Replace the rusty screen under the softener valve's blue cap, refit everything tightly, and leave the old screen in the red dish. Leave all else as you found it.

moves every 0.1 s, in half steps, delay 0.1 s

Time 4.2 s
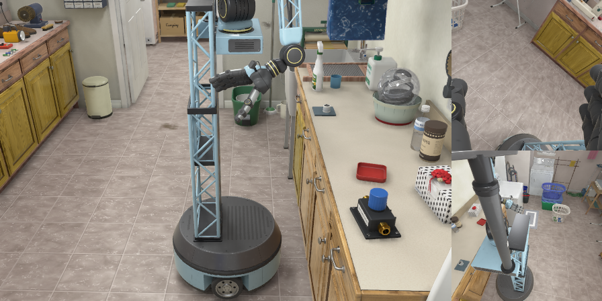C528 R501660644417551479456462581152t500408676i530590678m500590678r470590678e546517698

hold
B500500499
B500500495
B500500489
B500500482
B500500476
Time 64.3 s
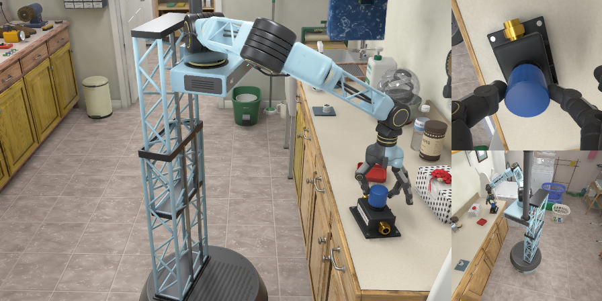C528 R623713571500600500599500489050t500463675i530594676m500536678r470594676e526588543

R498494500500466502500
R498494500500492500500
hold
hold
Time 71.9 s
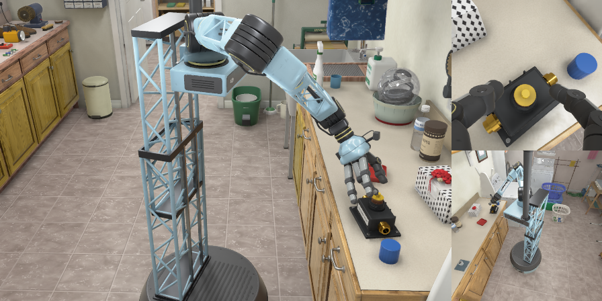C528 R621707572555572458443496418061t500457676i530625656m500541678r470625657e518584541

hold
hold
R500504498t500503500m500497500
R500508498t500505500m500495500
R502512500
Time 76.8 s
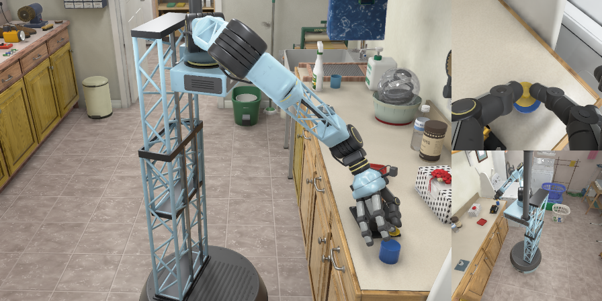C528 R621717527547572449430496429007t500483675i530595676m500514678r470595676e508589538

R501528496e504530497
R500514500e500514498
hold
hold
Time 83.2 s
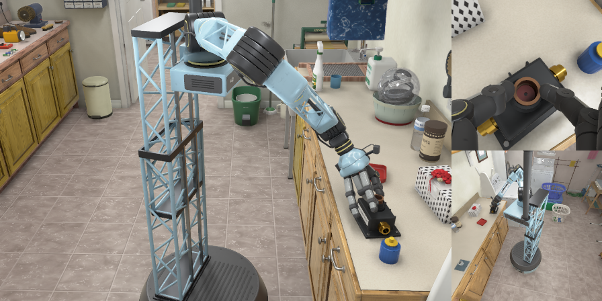C528 R622718572555575462445498416030t500473676i530606671m500526678r470612667e519591541

R498496500r500492505
R498494500i500504497r500492505
R500490500m500466485r500492505
R500484500r500492504e494490499
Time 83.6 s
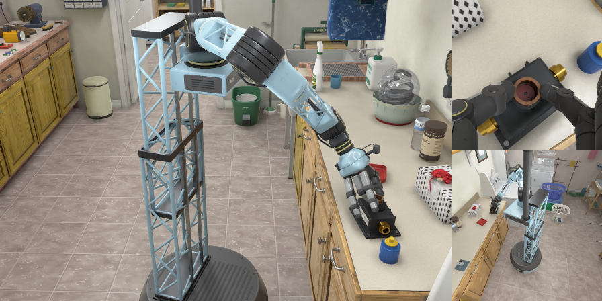C528 R622718572555575462445498416030t500473676i530602674m500526678r470602673e519590541

R500476500e494484501
R498470500e494472501
R500464500e496464503
R500468500e496470503
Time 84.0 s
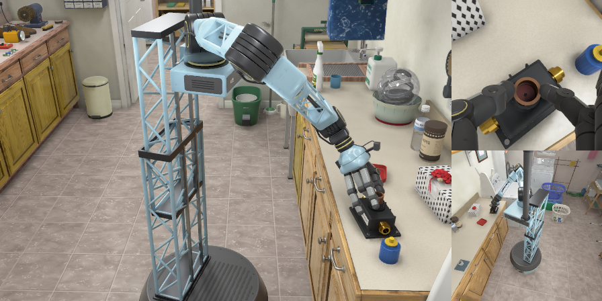C528 R622713572555575462445498416030t500473676i530602674m500526678r470596676e518585541

R498484502e498486502
R498498500e500498502
R500502500e500502500
Re500502500
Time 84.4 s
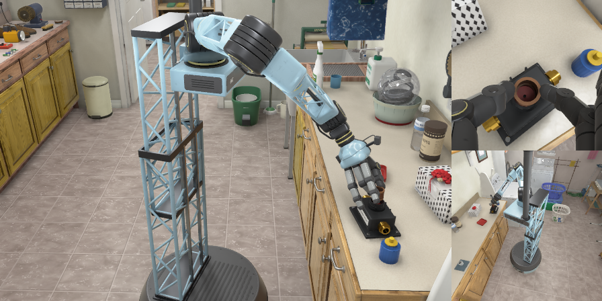C528 R622710572555575462445497416030t500473676i530602674m500526678r470596676e517584541

hold
hold
R504492522500496500500
R511486545500492500500
R519486574498488502500
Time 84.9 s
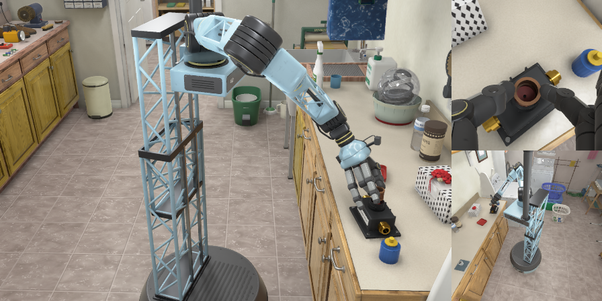C528 R622710574555575463447498415030t500473676i530602674m500526678r470596676e519583542

R524496591498484502500e552508516
R528500609498480500500
R527502613500480500500
R527498615500480500500e571518531
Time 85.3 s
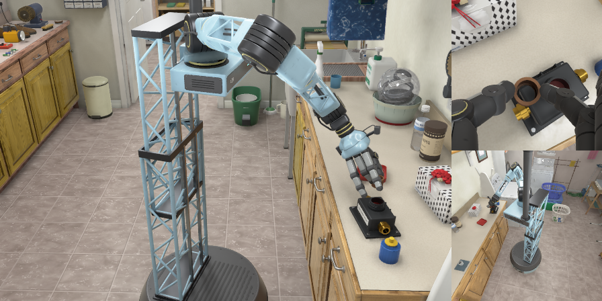C528 R627708593559575469457496410030t500473676i530602674m500526678r470596676e531585546

R527500617500480500500e572518533
R527500615498480500500e572520535
R527502613498480500500
R526510611500480500500
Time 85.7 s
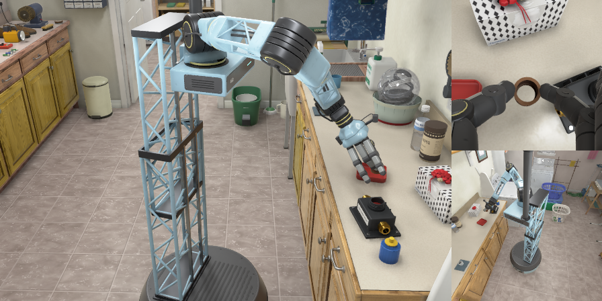C528 R633709616562575476469495405030t500473676i530602674m500526678r470596676e546589553

R525520607500480500500
R521542586500484500500e561552539
R514560562500488500500e547566531
R508568539500492500500e531568520
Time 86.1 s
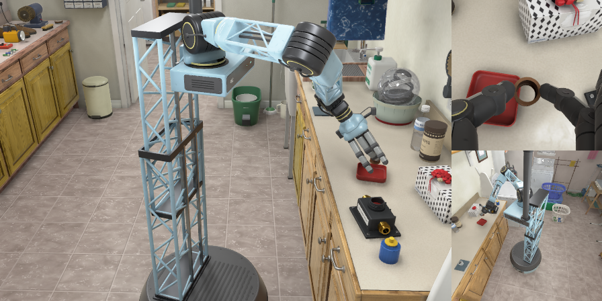C528 R638714636564575483481494402030t500473676i530602674m500526678r470596676e559597561

R505562525500494500500e521556514
R504550518500496500500e512546510
R502540512500496500500
R499522506
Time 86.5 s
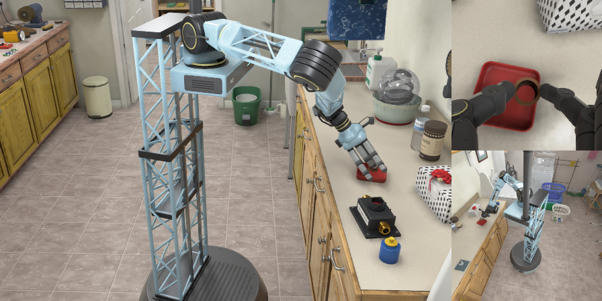C528 R639726642565575486485494401030t500473676i530602674m500526678r470596676e563607564

hold
hold
hold
hold
R500502500
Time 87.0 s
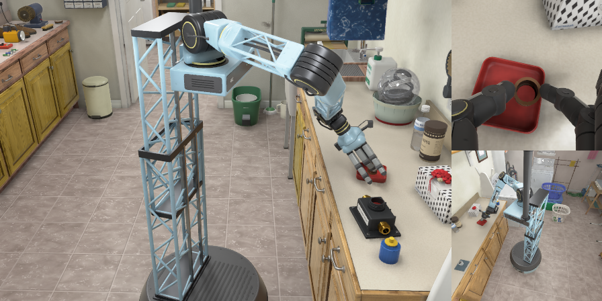C528 R639728642565575486486494401030t500473676i530602674m500526678r470596676e563608564

R500506500
R500510500
R500510500
R500510500
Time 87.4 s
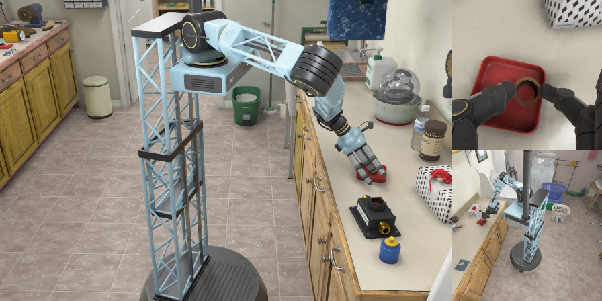C528 R639730642565575486486494401030t500473676i530602674m500526678r470596676e563609564

R500510500
R500512500
R500510500
R500510500
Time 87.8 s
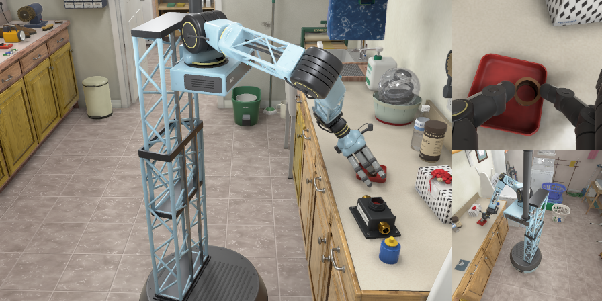C528 R639732642565575486486494401030t500473676i530602674m500526678r470596676e563611565

R500510500
R500510500
R500510500
R500510500
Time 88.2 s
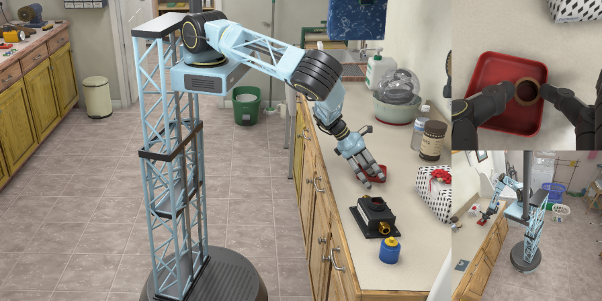C528 R639734642565575486486494401030t500473676i530602674m500526678r470596676e563612565

R500512500
R500500500
hold
R500500500
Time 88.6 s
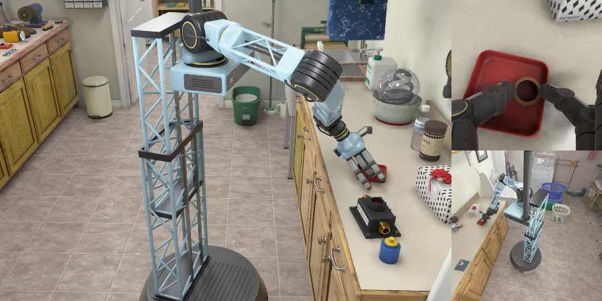C528 R639735642565575486486494401030t500473675i530602674m500526678r470596676e564613565

hold
hold
hold
R500500500500498500500t500520493i500506497m500468487r500499500
R500500500500496500500t500509497i500503499m500485495
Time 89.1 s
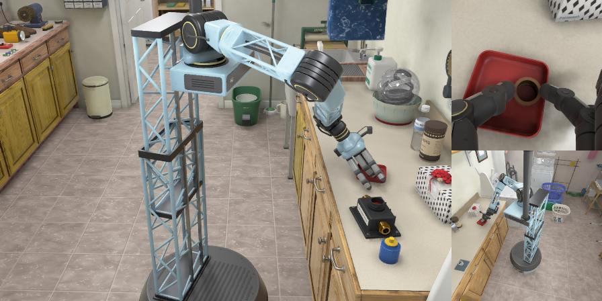C528 R639735642565575486486494401030t500473675i530602674m500526678r470596676e563613565

R500500500500494500500t500499500i500499500m500499500r500501500
R500500498500494500500m500501500r500501500
R500498498500494500500
R500496498500494500500t500500499m500501500
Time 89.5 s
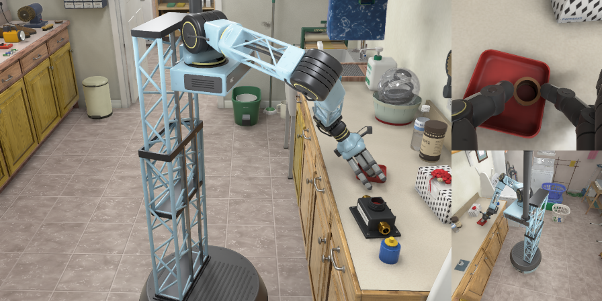C528 R639734642566575489490494401034t500471676i530598676m500528678r470596676e563611564

R500488500t500498500i500509495m500501500r500505497
R500478500t500494500i500514492m500505500r500509495
R501458504500498500500t500489500i500518488m500510500r500517490
R498444513500496500500t500488500i500518487m500511500r500519488
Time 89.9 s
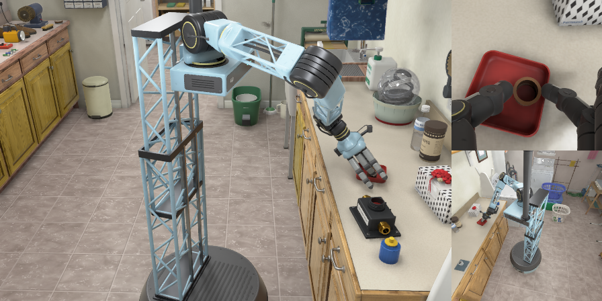C528 R639731642566575490492494401041t500468676i530605673m500531678r470602673e562607564

R494446544502490500500t500489500m500510500r500517488
R492464581502484500500i500509493r500511491e527488525
R490482612502482500500i500505496r500507495
R489494629500480500500i500505496r500504497
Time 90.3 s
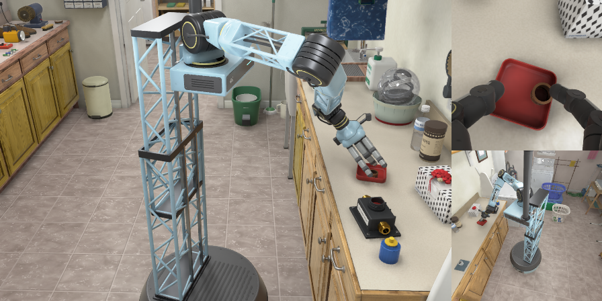C528 R638722653566575496500495400063t500456676i530617664m500542678r470621659e567602568

R486500633502480498500
R484500636502480498500i500505495e560534568
R484500634502480500500i500504496e557536572
R486498633502480500500i500504496
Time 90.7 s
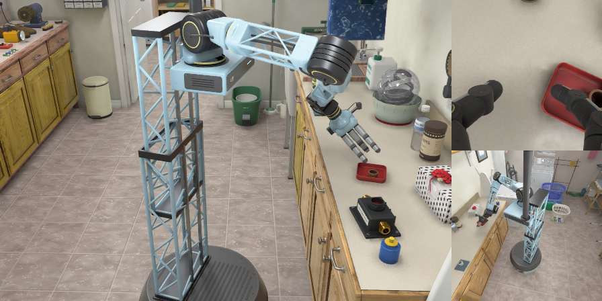C528 R635722680567574505513495401064t500455676i530621661m500543678r470625657e580608582

R488500633502480500500i500503497
R486502633502480500500
R488500633502480498500e550524586
R486498633502480498500i500503497e545528591
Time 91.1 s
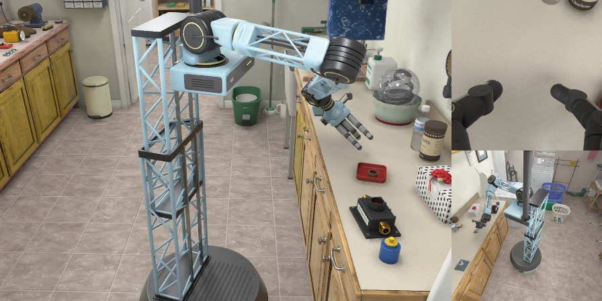C528 R633722707566574515526496404064t500455676i530619662m500543678r470624657e592612600

R486500633502480500500i500503497e543520591
R488498633502480500500i500503497e539516594
R486500633502480500500i500503497
R485498631502480498500
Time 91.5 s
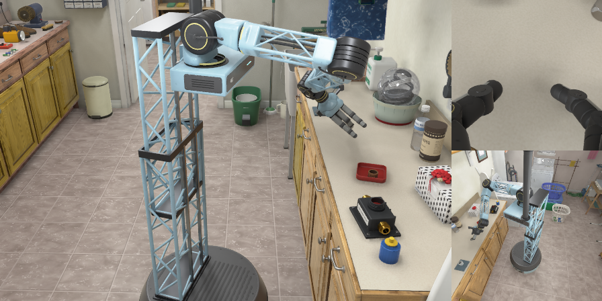C528 R630722735564573524539496408064t500455676i530616664m500543678r470624657e600616620

R486500633502480498500i500505496e526516601
R488500633502480500500i500506495
R487500631502480500500
R487498631504480499500i500505496
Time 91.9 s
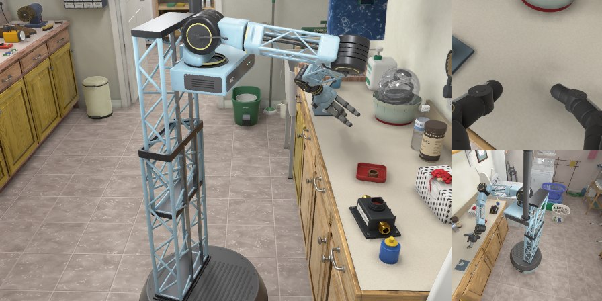C528 R628722762560573533551497414064t500455676i530618663m500543678r470624657e605618641

R486498625504480499500i500505496e508512590
R489500616502482500500i500505496e505508585
R490500604502484500500i500503497e502506579
R492498591502484498500e500504569
